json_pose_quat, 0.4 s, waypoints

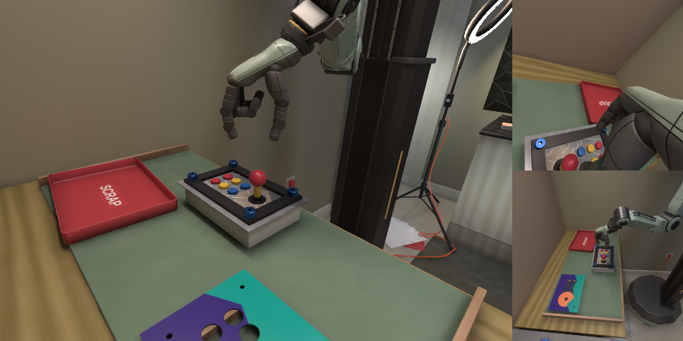R 516 285 1014, 0 0 -100, 89 -45 0, 38, tips 20 17 149, 19 95 150, 8 53 90, -13 48 80. Base. Camera 731 759 1166, -39 -83 -41, -91 41 3
{"arm": {"position": [0.516, 0.285, 1.014], "rotation": [0.003, 0.851, 0.525, 0.000], "gripper": 0.038, "thumb": [0.020, 0.017, 0.149], "index": [0.019, 0.095, 0.150], "middle": [0.008, 0.053, 0.090], "ring": [-0.013, 0.048, 0.080]}, "base": [0.000, 0.000, 0.000]}

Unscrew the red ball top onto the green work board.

{"arm": {"position": [0.494, 0.322, 1.014], "rotation": [-0.001, 0.831, 0.556, -0.001], "middle": [0.008, 0.052, 0.090]}, "base": [0.000, 0.000, -0.065]}
